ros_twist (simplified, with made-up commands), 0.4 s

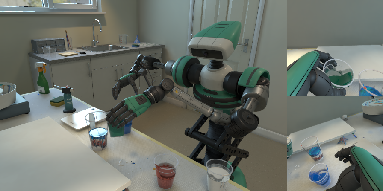R 554 -219 156, 38 67 -64, 87 -49 0, 92, tips 15 -7 124, 21 101 125, 4 100 125, -13 101 121, -27 99 105. L 766 -5 175, 46 -50 -73, -88 -34 -32, 58, tips 16 -11 124, 21 -84 125, 4 -84 126, -13 -81 122, -28 -81 110. Camera 1169 606 535, -62 -70 -35, -75 66 0

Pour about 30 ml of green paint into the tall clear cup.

right_twist: {linear: {x: 0.000, y: 0.000, z: 0.000}, angular: {x: 0.00, y: 0.00, z: 0.00}}
right_gripper: {position: 0.092}
right_thumb: {thumb_x: 0.000, thumb_y: 0.000, thumb_z: 0.000}
right_index: {index_x: 0.000, index_y: 0.000, index_z: 0.000}
right_middle: {middle_x: 0.000, middle_y: 0.000, middle_z: 0.000}
right_ring: {ring_x: 0.000, ring_y: 0.000, ring_z: 0.000}
right_little: {little_x: 0.000, little_y: 0.000, little_z: 0.000}
left_twist: {linear: {x: -0.118, y: 0.109, z: -0.124}, angular: {x: -0.54, y: 0.19, z: 0.37}}
left_gripper: {position: 0.043}
left_thumb: {thumb_x: 0.000, thumb_y: 0.000, thumb_z: 0.000}
left_index: {index_x: 0.000, index_y: 0.000, index_z: 0.000}
left_middle: {middle_x: 0.000, middle_y: 0.000, middle_z: 0.000}
left_ring: {ring_x: 0.000, ring_y: 0.000, ring_z: 0.000}
left_little: {little_x: 0.000, little_y: 0.000, little_z: 0.000}
